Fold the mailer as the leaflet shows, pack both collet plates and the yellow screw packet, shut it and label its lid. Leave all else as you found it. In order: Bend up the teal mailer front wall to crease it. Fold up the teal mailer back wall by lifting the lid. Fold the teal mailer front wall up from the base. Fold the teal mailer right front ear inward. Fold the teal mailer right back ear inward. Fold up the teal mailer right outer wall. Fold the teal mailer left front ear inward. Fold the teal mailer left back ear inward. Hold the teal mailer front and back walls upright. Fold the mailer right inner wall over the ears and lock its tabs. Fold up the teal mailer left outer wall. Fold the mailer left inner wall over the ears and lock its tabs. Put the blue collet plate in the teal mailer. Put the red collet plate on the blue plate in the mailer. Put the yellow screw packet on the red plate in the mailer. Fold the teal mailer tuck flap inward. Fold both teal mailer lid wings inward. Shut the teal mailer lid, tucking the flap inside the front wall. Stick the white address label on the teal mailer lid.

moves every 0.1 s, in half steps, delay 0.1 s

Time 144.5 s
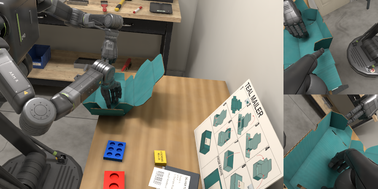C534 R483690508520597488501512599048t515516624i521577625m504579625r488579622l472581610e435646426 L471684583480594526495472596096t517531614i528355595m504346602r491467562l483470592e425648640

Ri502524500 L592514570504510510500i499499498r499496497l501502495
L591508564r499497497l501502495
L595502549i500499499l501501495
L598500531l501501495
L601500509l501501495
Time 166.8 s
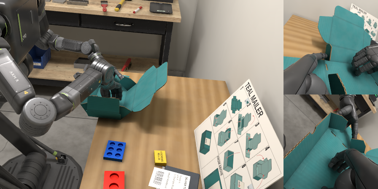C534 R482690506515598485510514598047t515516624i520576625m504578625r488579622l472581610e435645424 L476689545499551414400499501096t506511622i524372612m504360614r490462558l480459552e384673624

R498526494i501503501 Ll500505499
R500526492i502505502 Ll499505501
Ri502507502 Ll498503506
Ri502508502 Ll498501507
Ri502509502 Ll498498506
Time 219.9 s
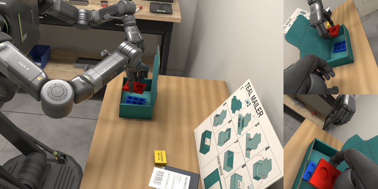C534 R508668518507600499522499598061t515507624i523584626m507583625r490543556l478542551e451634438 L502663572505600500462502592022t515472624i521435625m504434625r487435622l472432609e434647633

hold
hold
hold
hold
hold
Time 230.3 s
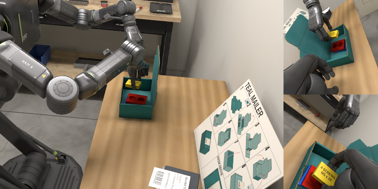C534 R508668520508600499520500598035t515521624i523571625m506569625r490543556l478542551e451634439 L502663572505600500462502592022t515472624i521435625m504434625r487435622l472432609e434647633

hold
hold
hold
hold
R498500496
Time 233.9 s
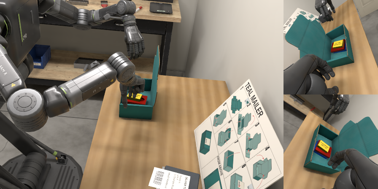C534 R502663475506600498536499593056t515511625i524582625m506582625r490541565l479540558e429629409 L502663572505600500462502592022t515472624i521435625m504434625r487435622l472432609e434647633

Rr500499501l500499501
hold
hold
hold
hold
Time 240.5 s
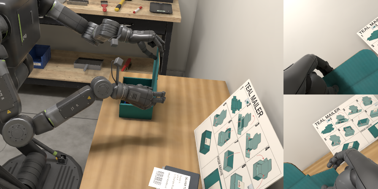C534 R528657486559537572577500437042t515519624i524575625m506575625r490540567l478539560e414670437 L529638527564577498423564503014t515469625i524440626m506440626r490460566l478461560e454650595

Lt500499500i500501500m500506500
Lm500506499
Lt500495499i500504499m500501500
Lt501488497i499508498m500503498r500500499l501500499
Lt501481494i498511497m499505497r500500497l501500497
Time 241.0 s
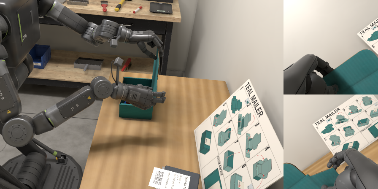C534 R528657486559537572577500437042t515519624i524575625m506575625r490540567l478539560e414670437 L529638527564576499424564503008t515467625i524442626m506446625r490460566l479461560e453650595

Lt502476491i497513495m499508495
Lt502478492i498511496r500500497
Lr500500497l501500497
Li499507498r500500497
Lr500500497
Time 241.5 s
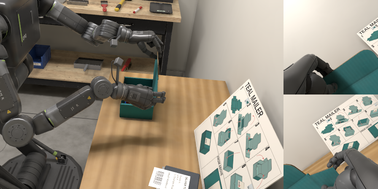C534 R528657486559537572577500437042t515519624i524575625m506575625r490540567l478539560e414670437 L529638526564577499423564503002t515464624i523447624m506448624r490460562l479461556e453650595

Lr500500497l500500498
hold
Lr500499497l500500498
L500496502
hold
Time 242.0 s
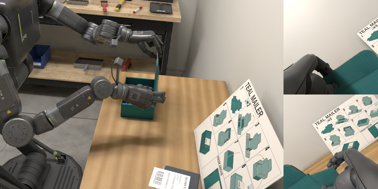C534 R528657486559537572577500437042t515519624i524575625m506575625r490540567l478539560e414670437 L529638526564577499423564503001t515464624i523448625m506448624r491460558l479461553e454650595

Lm499507496r499499499l500499499
hold
hold
L496496502498496502500i499505498r500499499l500499499
L496496502496494502500
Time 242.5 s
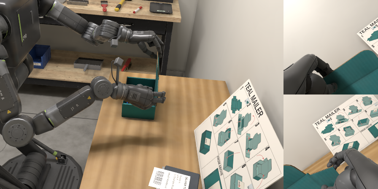C534 R528657486559537572577500437042t515519624i524575625m506575625r490540567l478539560e414670437 L529638527564577499423564502001t515464624i523448625m505448624r490459557l479459552e454650595

L488500503495494488500
L480506503499496470500
L472510503500498460500
L472510503500500456500e467532526
L474516501500500456500e465530526
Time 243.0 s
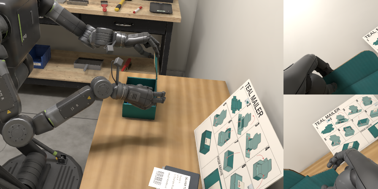C534 R528657486559537572577500437042t515519624i524575625m506575625r490540567l478539560e414670437 L526638527576565499435576499001t514463624i524447625m505447624r490458556l478459551e450654596

L476520501500500456500e465528522
L478526501500500456500e465530516
L482532501500500456500i498507497m500509495r500499500l500499500e469528514
L486540501500500456500e472524507
L490546500500500458500t502485494i498508497m500511494e478520501
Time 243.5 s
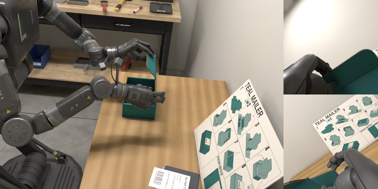C534 R527657486559537572577500437042t515519624i524575625m506575625r490540567l478539560e414670437 L521642527595531499469595498000t514459623i524446625m505445625r490458556l478458551e441662601

L496554500500500458500t502487495i498509497m500513493e486516493
L502558500500500462500t502490496i498510496
L506546500501500476500
L508526500
L506498500501500512500
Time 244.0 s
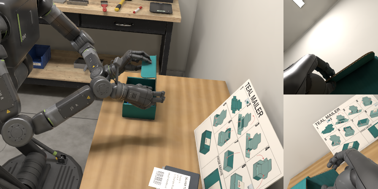C534 R527656486559537572577500437042t515519624i524575625m506575625r490540567l478539560e414670437 L520649527600505499495600498000t514459623i524445625m505445624r490457556l478458551e440664599

L502480502499500528500
L502468502500500538500
L504466500500500538500
L508466500500500538500
L508470500500500534500
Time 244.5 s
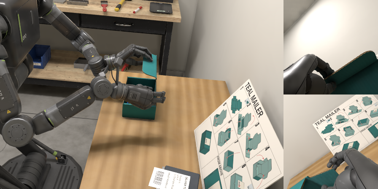C534 R528657486559537572577500437042t515519624i524575625m506575625r490540567l478539560e414670437 L521644527596527499473596498000t514460623i523447625m505447624r490457556l478458551e439664601

L504478500501500522500
L500488500500500510500
hold
L496496502
hold
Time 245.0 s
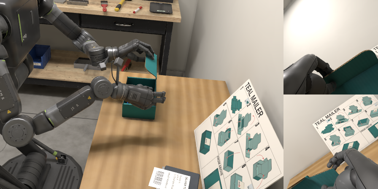C534 R528657486559537572577500437042t515519624i524575625m506575625r490540567l478539560e414670437 L522642527592540499460592499000t514460623i523448624m505447624r490457556l478458551e441663600

L496496502t501493498i499503499m500506497
L498494500t499500500i499500500m500501500
L498490500t500501500i500499500m500499500
L494488500500500502500t500502500i500498500m500498500
L482478503500500504500i501498500e506492504
L464466502500500506500t500502500i500497500m500497500
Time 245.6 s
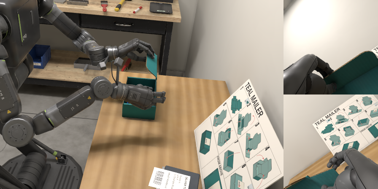C534 R528657486559537572577500437042t515519624i524575625m506575625r490540567l478539560e414670437 L522641527591541499459591499003t514463623i523446625m505445625r490457556l478458551e442662600

L453462518491502510500t501509500i500490500m500490500r500500503l501502502
L456472546475508521500t501515501i500484501m500485501r500501504l500501503
L470488578457512530500t501516501i500483501m501483501r500502507l501502505
L483500597446514535500l500501503e457496592
L493512600442514537500i500494500r499500503e451488601
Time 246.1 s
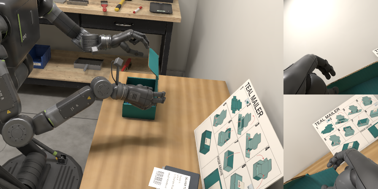C534 R528657486559536572577500437042t515519624i524575625m506575625r490540567l478539560e414670437 L514635533585551489448585489030t515476624i523431625m506431626r490459560l478459554e438662607

L503518598442516537500r500500502l500500502e447480603
L510524588442516537500t500501500r500500502e443478595
L518532581440516537500e444472587
L528540571440514537500r500500502l500500502e450470575
L537548562440514537500
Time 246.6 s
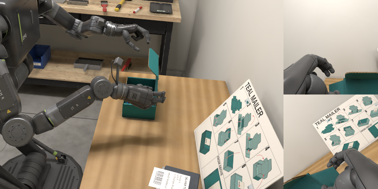C534 R528657486559537572577500437042t515519624i524575625m506575625r490540567l478539560e414670437 L514640554564559452424553463042t515481624i523425625m506425626r490459565l478460557e426658629

L545552554440514537500
L550558548440516537500
L551554523447510531500l501501501
L553542487461498522500
L541532446479482513500
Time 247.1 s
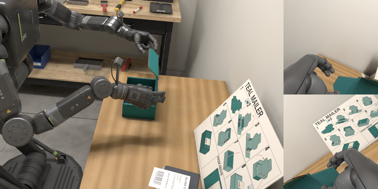C534 R528657487559537572577500437042t515519624i524575625m506575625r490540567l478539560e414670437 L525653565541541418410505457042t515481624i523425625m506425626r490459566l479461559e422653637

L522518423492466504500e522592377
L505506432498462500500e506584382
L496496462500474498500
L496494490500488500500
hold
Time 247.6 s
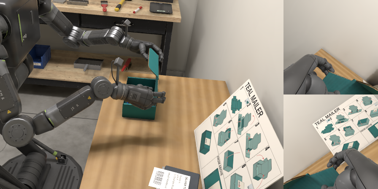C534 R528657486559536572577500437042t515519624i524575625m506575625r490540567l478539560e414670437 L530657552555537426420498440042t515481624i523425625m506425626r490459566l479461560e424667618

hold
R506498502500504500500t500503500i500497500m500498500 L498496500502500496500t500497500i500503500m500504500
R512498499500508498500t500505500i500495500m500496500 L498496498504502492500t500495500i500505500m500506500
R510498500502510498500m500496500 L508496498t500495500i500505500
R500498500502510498500t500504500i500495500m500496500 L518500501t500495500i500505500m500506500
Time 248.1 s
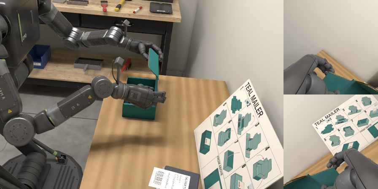C534 R529657486561536571576500435038t515521624i524573625m506574625r490540567l478539560e415671439 L530656553556537426420500439037t515479624i523427625m506428626r490459566l479461560e424668617

R494498500500510500500t500503500i500495500m500496500 L514498503500498498500t500496500i500505500m500506500
R492498500t500503500i500495500m500496500 L502498502500494498500t500496500i500505500m500506500
R494498500500504500500t500503500i500495500m500496500 L494498502500492498500t500495500i500505500m500506500
Rt500504500i500495500m500496500 L492498498500492500500t500495500i500505500m500506500
Ri500495500m500496500 Lt500495500i500505500m500506500
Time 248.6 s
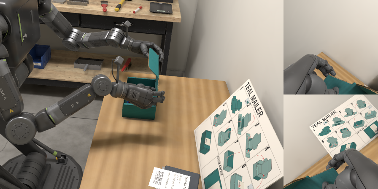C534 R529657486565536567572500430026t515526624i524565625m506568625r490540567l478539560e414673443 L532657553559536428422502438022t515473625i523435626m506437626r490459566l479461560e424668615

Rt499504500i500495500m500496500 Lt500495500i500506500m500506499
Rt499504500i500495500m500496500 Lt500495500i500506500m500506499
Rt500504500i500495500m500496500 Lt500495500i500506500m500506500
Rt500504500i500495500m500496500 Lt500500499i500506500m500501500
Rt500504500i500494500m500496500 Lt500500499i500506499
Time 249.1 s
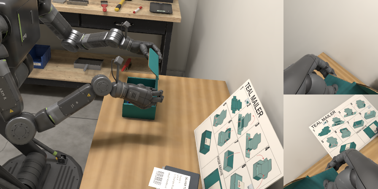C534 R529657486565536567572500430012t515532624i524557626m506561625r490540567l478539560e414673443 L532657553560536429423502436008t515467625i524443626m507445626r490459566l479461560e424669614

Rt500504500i500499500m500496500 Lt501491497i499503498m500504497r500500499l500500499
Rt500499500m500495500 Lt502483496i499504498m499507497r500500497l500500497
Rm500495500 Lt502486497i499501499m499506498l501500497
Rm500495500 Lt502487496i499503499m499506497r500500497
Rt500505499i499497499m500499499r500500499 Lm500508497r500500497l501499497
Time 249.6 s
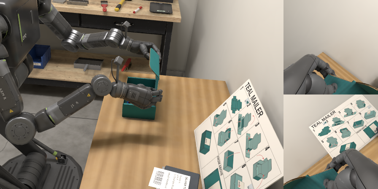C534 R529657486565536567572500430009t515532625i524556626m506555626r490540567l478539560e414673443 L532657553560536429423502436003t515464624i523446625m506446626r490459564l479461557e424669614

Rt501511497i499494498m500497498r500500498l501500498 Lt502486495i499505498m500508496
Rt501514496i499493498m499496497r500500497 Lt502485495m499509496r500500497
Rt501510497i499496498r500500497l501501497 Lt502483494i499505498m499509495r500500497l500500498
Rt501511497i499496499m499495497r500500497 Ll500500498
R500498496t502512497i499497499m500495497r500500497l501500497 Lt502483494m499510495r500499497l500500498
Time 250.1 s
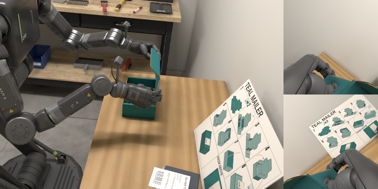C534 R529657486565536567572500430002t515536624i523552624m506554625r490540564l479540557e414673443 L532657553560536429423502436001t515463624i523448624m506446625r490459560l479460554e424669614

R500498494t502512496m500494497r500500497l500500498 Ll500499498
Rt502513496i499496498r500500497l500500498
Rt502515495i499495498m500493497r500500497l500500498 Lr499499498
Rt502517494i499494498m499492496l500501498
Rr500501497l500501498 Lr499499499l500499499
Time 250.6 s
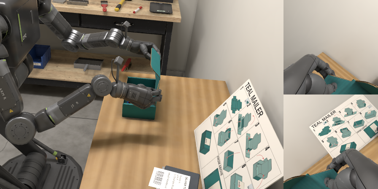C534 R529657486565536567572500431001t515536624i523551624m507553625r490540559l479540554e414673443 L532657553560536429423502436001t515463624i523448624m505447625r490458557l479459551e424669614

R500498496496500498500l500501498 L492500498500492500500
R500498496492498494500 L478500493500478500500
R494498500490504495500 L465500486500464500500
R478500507494520496500r499501499l500501499 L463502478500458500500m500511494r500499500e471542407
R467500518498536498500e472538585 L465502472500460500500e482532411
